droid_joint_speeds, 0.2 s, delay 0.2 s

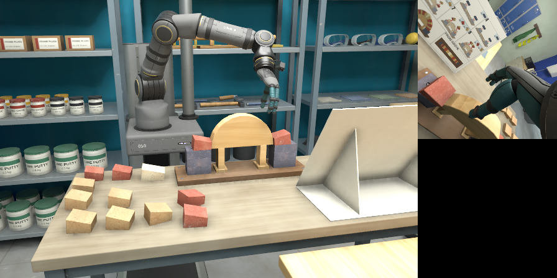R joints -15 32 58 88 -68 76 83, 405 347 218, 2 -15 -99, 100 0 2, 70, tips 13 -3 105, 18 81 106, 3 80 105. Torso joints 582. Base. Camera 1329 -2 423, -94 17 -30, 18 98 -1

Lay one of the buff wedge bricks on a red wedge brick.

[1.28, -0.85, 0.36, 0.60, 0.87, -0.90, -0.63, 0.12, 0.000, 0.000, 0.000, 0.000, 0.000, 0.000, 0.000, 0.000, 0.000, 0.004, 0.000, 0.000, 0.00]
